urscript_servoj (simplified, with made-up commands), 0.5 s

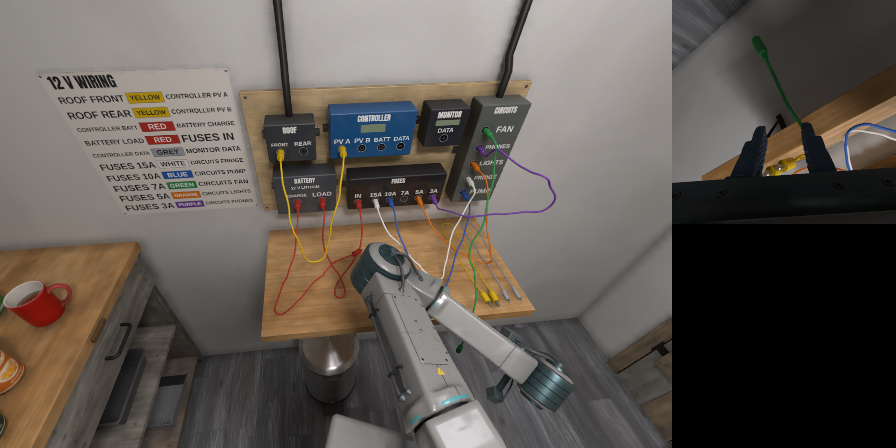R joints -34 91 -65 144 -29 -109 -101, 464 -94 851, 75 22 -63, 2 94 35, 36. Torso joints 561. Base. Head 15 43. Camera 4 171 1578, 71 18 -68, 25 -97 0
servoj([-0.5856, 1.5829, -1.1260, 2.5054, -0.5043, -1.8969, -1.7607])
rq_move(173)
set_torso([0.561])
set_base([0.000, 0.000, 0.0000])
set_head([0.2537, 0.7506])

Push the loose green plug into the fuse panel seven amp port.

servoj([-0.3385, 1.6781, -0.9007, 2.3104, -0.5452, -2.0167, -2.5013])
set_base([0.000, 0.000, 0.0005])
